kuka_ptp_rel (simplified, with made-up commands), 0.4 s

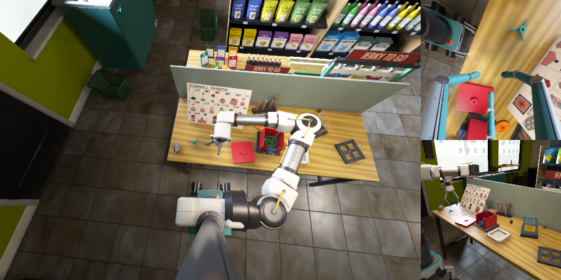R joints 92 35 -100 120 -102 81 -86, 398 -51 157, 13 -1 -99, 98 -13 12, 58, tips 0 -35 200, 30 18 199, -31 18 200. Torso joints 367. Base. Camera 58 -4 1126, 36 1 -93, 3 -100 0

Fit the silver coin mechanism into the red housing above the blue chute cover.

PTP_REL {A1 -1.91, A2 -6.58, A3 1.34, A4 -4.39, A5 0.14, A6 1.12, A7 11.62}
GRIP(74.2)
SET_thumb({thumb_x 0.0, thumb_y -8.6, thumb_z 0.2})
SET_index({index_x 7.7, index_y 4.0, index_z 0.0})
SET_middle({middle_x -6.5, middle_y 3.4, middle_z 0.1})
SET_base({forward 0.0, left -0.4, turn_left 0.01})
